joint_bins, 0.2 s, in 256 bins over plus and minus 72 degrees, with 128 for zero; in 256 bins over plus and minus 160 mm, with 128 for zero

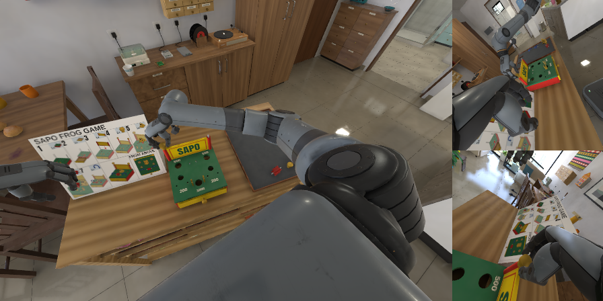R joints 46 39 -51 91 68 -57 -14, 614 -43 1053, 0 0 -100, 45 89 0, 22, tips 16 25 123, 25 64 125, 6 62 124, -13 40 62. L joints 31 75 -26 110 109 -71 -48, 515 256 1157, -2 0 -100, -17 98 0, 35, tips 17 -21 123, 26 -72 125, 6 -73 124, -15 -73 121. Torso joints 851. Base. Head -33 54. Camera 111 -40 1596, 49 -32 -81, -55 -84 0

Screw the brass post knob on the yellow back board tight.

120 126 127 138 87 125 183 17 128 129 128 128 128 128 128 128 128 128 128 126 128 128 128 128 128 128 128 93 128 128 128 128 128 128 128 128 128 128 128 128 128 128 128 128 128 128
